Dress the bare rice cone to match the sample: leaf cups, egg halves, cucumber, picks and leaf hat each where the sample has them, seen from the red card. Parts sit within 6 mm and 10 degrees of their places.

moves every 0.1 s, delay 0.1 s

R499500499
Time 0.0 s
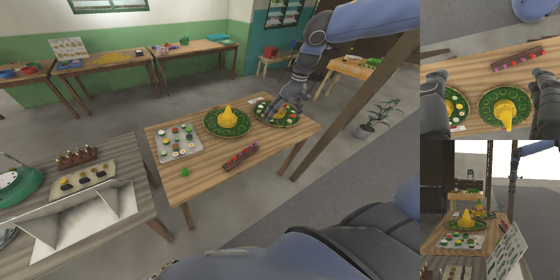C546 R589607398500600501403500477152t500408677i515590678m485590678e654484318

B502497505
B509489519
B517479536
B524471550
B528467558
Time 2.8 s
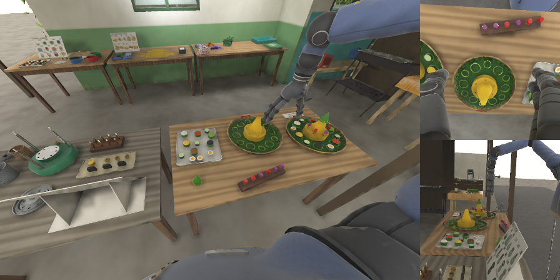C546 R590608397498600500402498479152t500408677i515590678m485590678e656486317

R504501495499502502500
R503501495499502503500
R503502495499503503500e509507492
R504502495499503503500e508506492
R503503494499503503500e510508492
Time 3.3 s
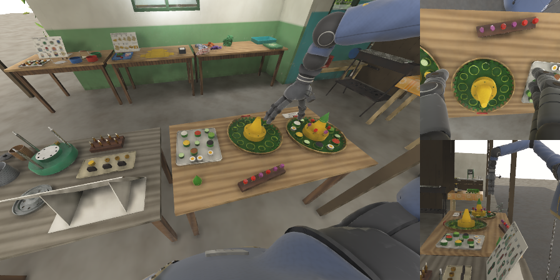C546 R592608395493600498402493483152t500408677i515590678m485590678e660489313

R503502494499503504500e511511492
R503503493498503504500e512512491
R503504493498503504500e512513491
R503504493498504505500e512513490
R503503493498504505500
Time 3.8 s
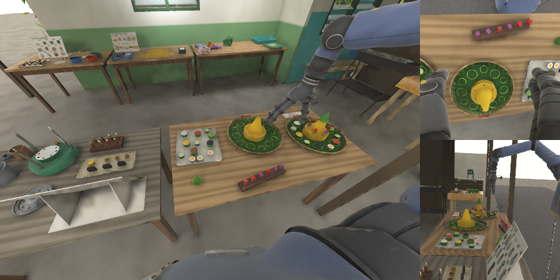C546 R594610393486599496402485489152t500408677i515590678m485590678e666495309

R502505492498504505500
R502505492498503506500
R501505491498503506500e514518488
R500506491497504506500e513518489
R499506491497504507500e512519490
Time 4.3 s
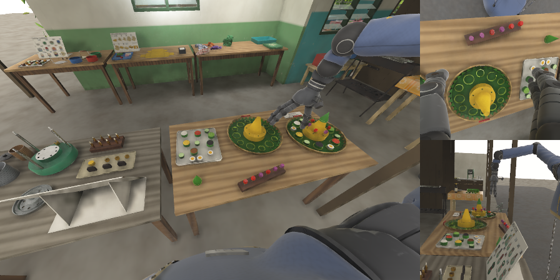C546 R595612389475597494403475496152t500408677i515590678m485590678e673504303

R499507492497504507500
R498506491497504508500
R497507491497503508500
R496507491497503508500e511525490
R494507491496503508500e510524491
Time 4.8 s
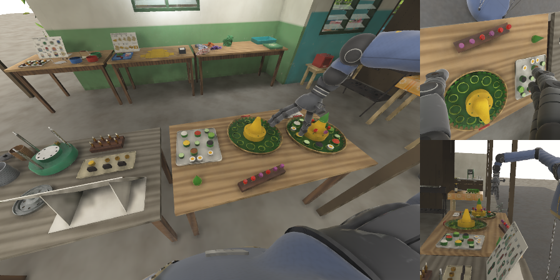C546 R594616385460591491408460505152t500408677i515590678m485590678e681518297

R493507492496503509500e510527491
R492508492496503509500e511530490
R490508492496503510500e509533492
R488508491496503510500e508533492
R487507492496502510500e507532493
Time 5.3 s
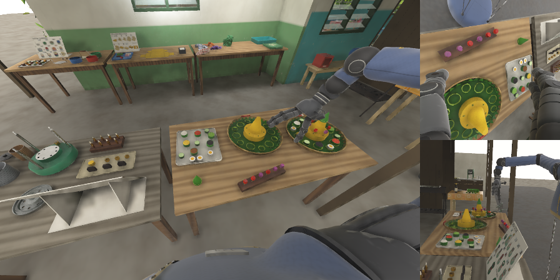C546 R590620381445582487417446514152t500408677i515590678m485590678e685534292

R485507492496502510500e506535494
R484507493496502511500e505538494
R483506492496501511500e503539495
R481506493496501511500
R479505494495500512500
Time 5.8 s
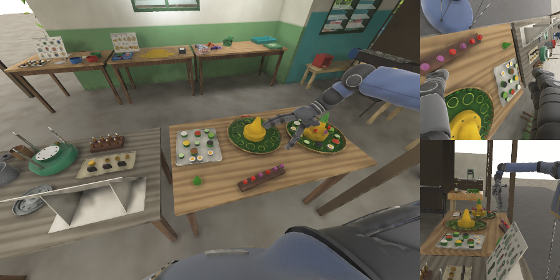C546 R582623377431570484428434520152t500408677i515590678m485590678e688549290

R478505493495500512500
R476504494495500512500e497539500
R474503494495499512500
R473502495495498512500
R472500495495498512500
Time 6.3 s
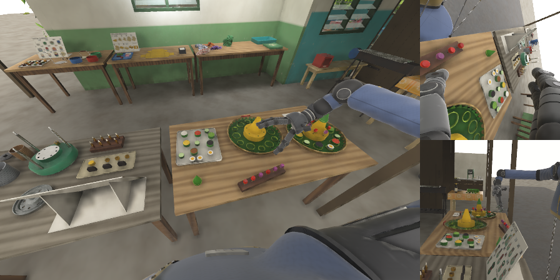C546 R570624374418552478443422527152t500408677i515590678m485590678e686570290

R470500495495498512500
R469499496495497512500e488536508
R469499497496497512500
R468498499496497511500
R466500500496497510500e482535516
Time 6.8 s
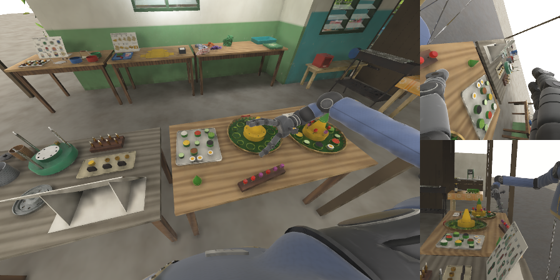C546 R554623373410531470460414531152t500408677i515590678m485590678e680591295

R466501503496497509500e480532519
R468502505497497507500e480528520
R469504506498497505500e480523521
R471505508499498503500e481518521
R472507510499498502500e481514521
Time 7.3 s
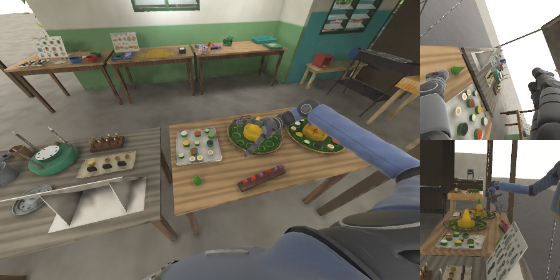C546 R536624375409515462470411535152t500408677i515590678m485590678e667609308

R472508511e482511522
R473508511500499499500e482509522
R473508510500499498500e482507523
R472509511500499498500e482505524
R471508511501498498500e481502525
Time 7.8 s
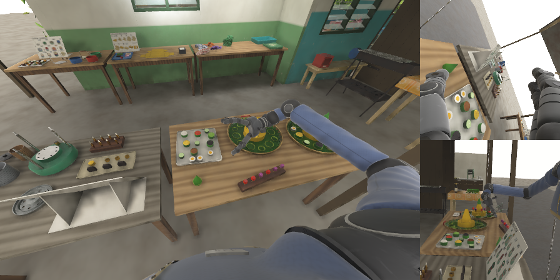C546 R523628381410514459470412535152t500408677i515590678m485590678e659614318

R471507511501498497500e480501525
R471506510501498497500e480499525
R471507509502498496500e480498525
R471506509502498496500e480496525
R471505509502498496500e480495525
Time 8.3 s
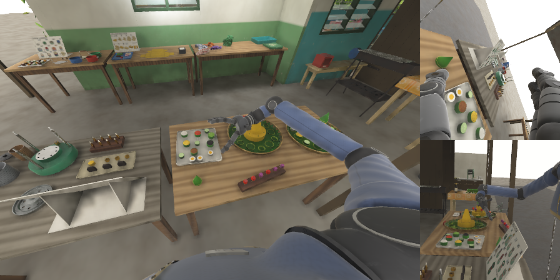C546 R508632387413519455464413533152t500408677i515590678m485590678e648615332

R471505508502498496500e479493526
R472505508502498495500e479491525
R472504508503498495500e478489527
R472504507503497495500e478488525
R473503507503497495500e478487525
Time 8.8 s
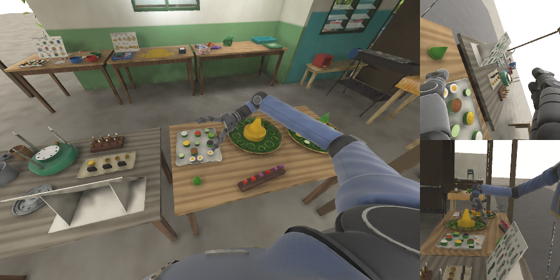C546 R492635392417527451456415528152t500408677i515590678m485590678e634610349

R474502508504498494500e478485525
R475503508504498494500e478484524
R476502507504498494500e478483523
R477502507504497493500e478480522
R478502508505498493500e478479522
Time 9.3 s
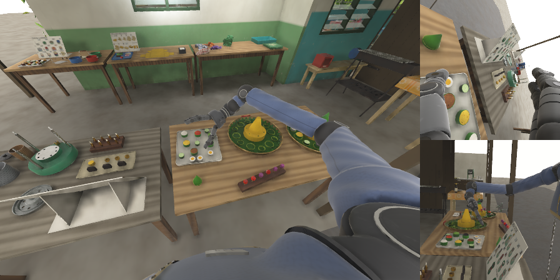C546 R480637396422537449447418521152t500408677i515590678m485590678e624603359

R479501508505498493500e478479521
R481501508505498493500e478478520
R482501508505498493500e478478519
R483501509506498493500e479476518
R485501510506498493500e479475517
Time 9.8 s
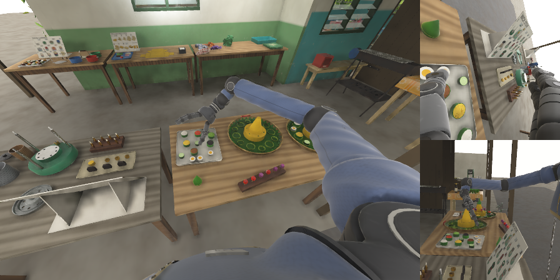C546 R470638401430550449437423512152t500408677i515590678m485590678e612592370

R486499510506498493500e479474516
R487498510506499493500e480474515
R489499511506499492500e480474513
R490498511506499492500e480471513
R491497512506499493500e481471512
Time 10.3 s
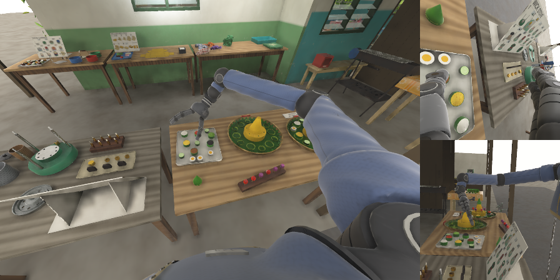C546 R463638407438563453428431503152t500408677i515590678m485590678e601579378

R492496512507499493500e481473511
R493496513507499493500e481474509
R495496513507499493500e483473507
R496495514507500493500e483473508
R497494513506500493500e483474507
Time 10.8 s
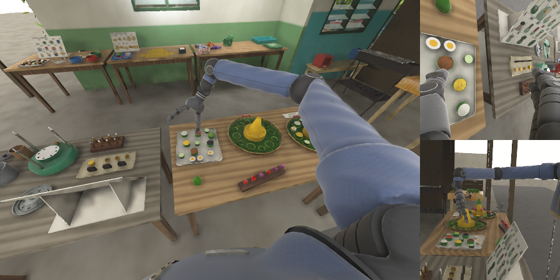C546 R460636415448575459420441494152t500408677i515590678m485590678e592565383

R497493514506500493500e482474507
R499493515507500493500e484474504
R499492515507500493500e485473505
R500492514507500494500e484474503
R501492514506500494500e485477502
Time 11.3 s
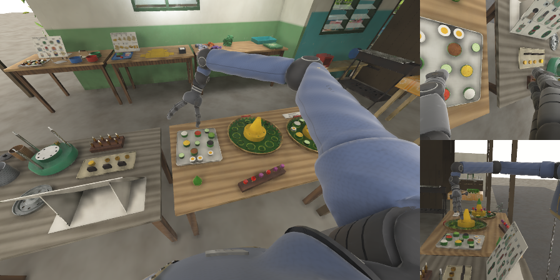C546 R459633423457584468413452488152t500408677i515590678m485590678e584551385

R501490514506500494500e485474501
R501492513506500494500e484479501
R502488515507500494500e488475500
R503490513506501494500e487477500
R504492512506501494500e488479499
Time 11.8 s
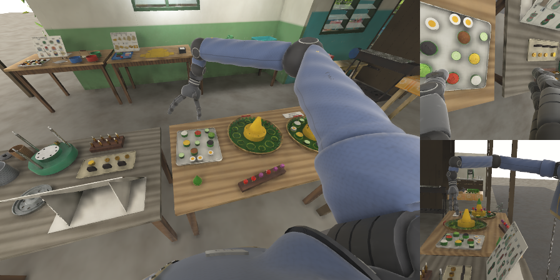C546 R461628432466591477409462484152t500408677i515590678m485590678e577538386

R504491513506501494500e488481499
R504492512505501494500e487482499
R504493511505501494500e486482499
R506495510505501494500e489483498
R507495509505501494500e490485498
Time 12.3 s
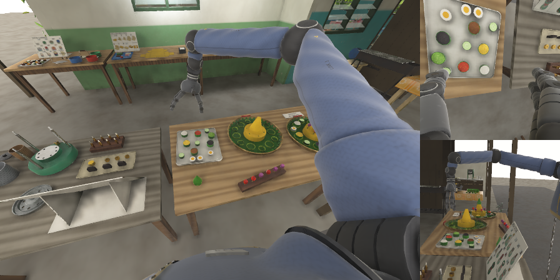C546 R464624439476596486405473482152t500408677i515590678m485590678e571528385

R507496508505501494500e488487499
R508499508504501493500e487485498
R508501507504501493500e487487498
R509503506504501493500e488491499
R509504504503502494500e489492499
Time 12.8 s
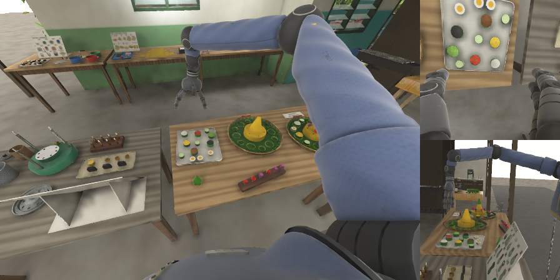C546 R469623445486599494403485483152t500408677i515590678m485590678e566520384

R508504503502502495500e490492499
R508505502502501495500
R506504501502501495500
R506504501502501496500
R505503501502501497500
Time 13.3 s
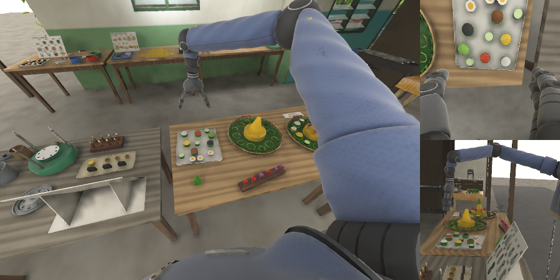C546 R473625447495600498401495485152t500408677i515590678m485590678e562517384

R504502500501501497500e494496499
R502502499
R501501499501500498500
hold
hold
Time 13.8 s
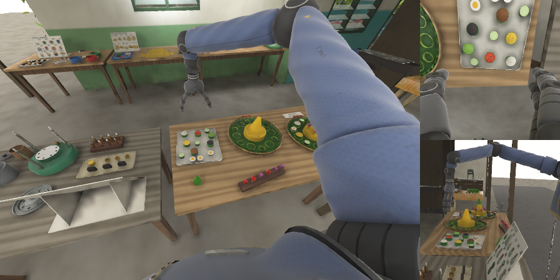C546 R476627448500600500401500486152t500408677i515590678m485590678e560516383

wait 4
R498500498
hold
R499500498
hold
hold
R499508499t500507500i500494500m500494500e496498499
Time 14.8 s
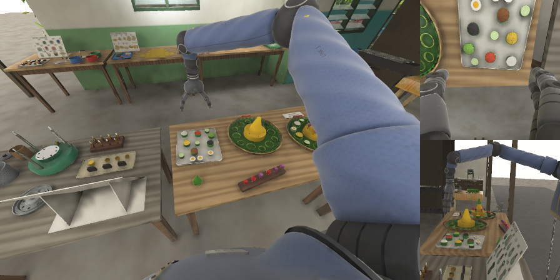C546 R476626448500600500401500486152t500408677i515590678m485590678e560516383

R499517499t500512500i500488500m500488500e493497499
R499529499t500511500i500489500m500489500e494507502
R499538499t500509499i500490499m500490499e496518505
R500546498t500507500i500489500m500489500e499529507
R499548499t500506500i500489500m500489500e500537508
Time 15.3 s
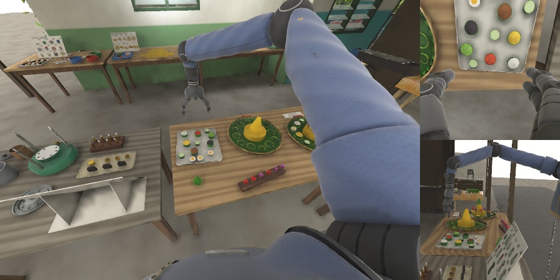C546 R476638448500600500401500486134t500421677i515577678m485577678e558518384

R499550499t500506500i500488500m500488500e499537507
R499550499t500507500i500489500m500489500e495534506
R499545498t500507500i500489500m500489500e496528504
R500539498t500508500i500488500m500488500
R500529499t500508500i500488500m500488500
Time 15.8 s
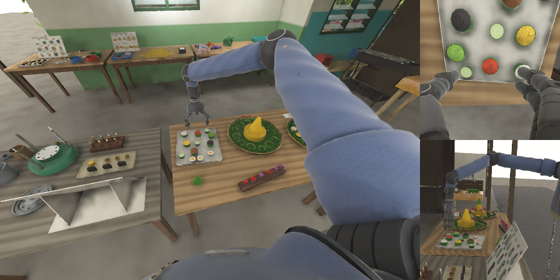C546 R475664448501600499401500486106t500431677i515560678m485560678e556536387

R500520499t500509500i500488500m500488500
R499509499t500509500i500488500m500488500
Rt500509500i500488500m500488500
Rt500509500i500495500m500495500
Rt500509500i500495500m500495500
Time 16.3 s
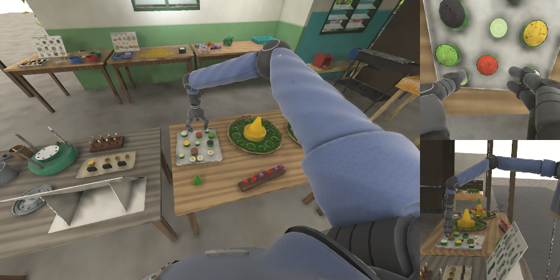C546 R476673448500600500401500486076t500444677i515543678m485543678e555542388

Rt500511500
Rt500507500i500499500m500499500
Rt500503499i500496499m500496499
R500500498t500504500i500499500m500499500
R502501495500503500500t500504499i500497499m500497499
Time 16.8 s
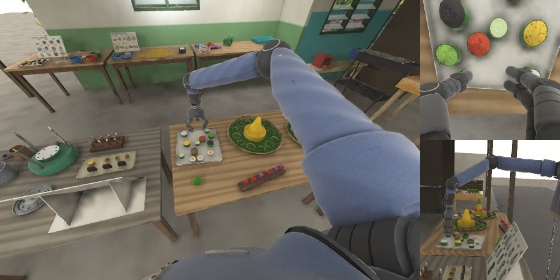C546 R476672448500600500401500486060t500456677i515538678m485538678e555542388

R505501491500507500500t500508499i500496499m500496499
R510501485500511500500t500501500i500501500m500501500
R512501481500514500500t500500501
R513501479500515500500t500499501
R512501480500515500500e522501498
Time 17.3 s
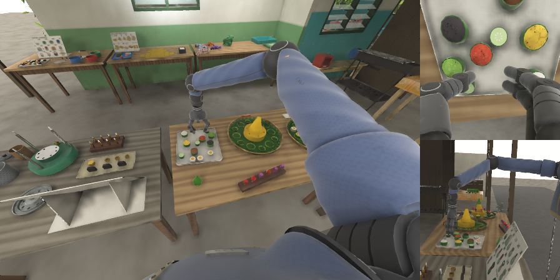C546 R479673442500600500400500501053t500461676i515536678m485536678e562543388

R510501484499513500500
R507501489499509500500
hold
R501501498500501500500
hold
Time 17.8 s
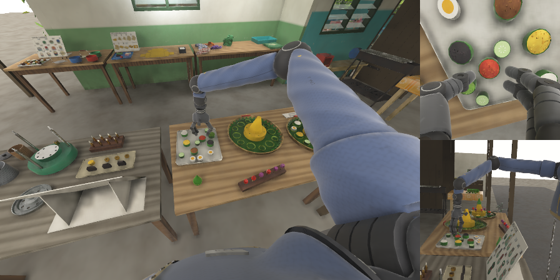C546 R484672436500600500402500520054t500461677i515538678m485538678e571543387

hold
R500505496
R501511495
R501517496
R500519497
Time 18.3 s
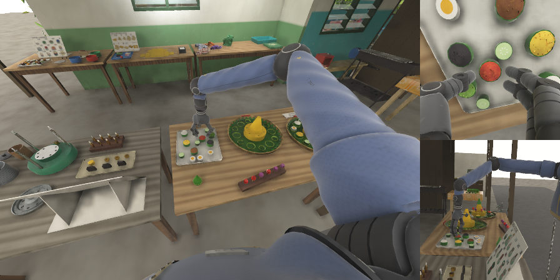C546 R485675435500600500402500520054t500461677i515538678m485538678e571544387

R500517498
R499512499t500505500i500496500m500496500
R499507499i500495500m500495500
R499504499t500506500
Rt500506500i500495500m500495500
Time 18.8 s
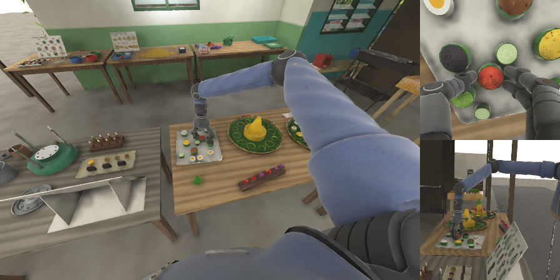C546 R485682435500600500402500520047t500465677i515534678m485534678e570549387

Rt500501499i500500501m500500501
Rt500505498i500497499m500497499
Rt500509497i500494498m500494498
R499499499t500513497i500491498m500491498
R500491499t500512497
R502481498500499500500i500491498m500491498e503486499
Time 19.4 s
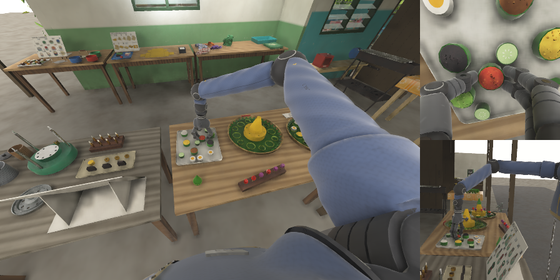C546 R485682435500600500402500520043t500467676i515533678m485533678e570549387

R510471498500497500500e510478498
R521466498500496500500e523474495
R535470497500496500500
R547480494499496499500
R552484495499496500500
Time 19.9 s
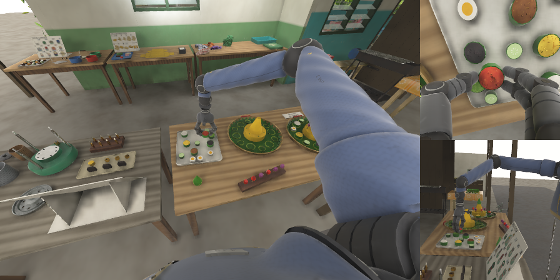C546 R494670434499600500401499515042t500468676i515533678m485533678e580539385

R553491494500496500500e547490486
R554497494500496499500e545493485
R554498494500496499500e543496484
R555500494499497500500e541497483
R554500494499497500500e541495481
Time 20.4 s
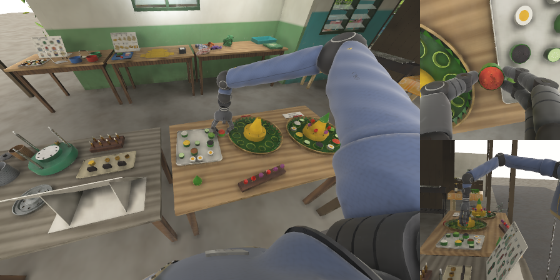C546 R522665431500600500400500508042t500468676i515533678m485533678e605535377

R555499494500496499500
R554499493500496499500
R554500493500496499500
R555500494500496500500e536498477
R554499494500496500500
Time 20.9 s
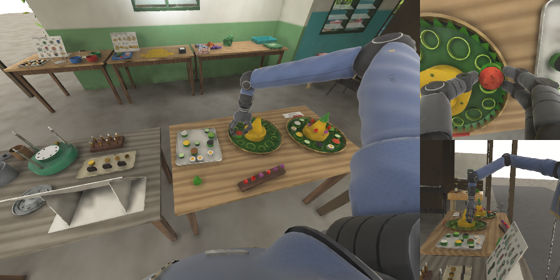C546 R551665428500600500400500501042t500468676i515533678m485533678e627534366

R554499494500496500500
R554500494500497499500
R555502494500497499500
R554504494500496499500e531515474
R553507494500496500500e529515474
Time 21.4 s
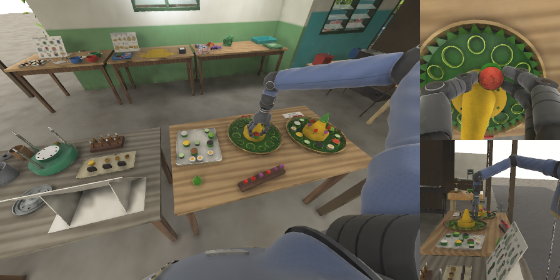C546 R584666425500600500400500493042t500468676i515533678m485533678e650537349

R548513494500496500500
R539516496500496499500
R525519496500497499500
R511517498
R504510499e501509500
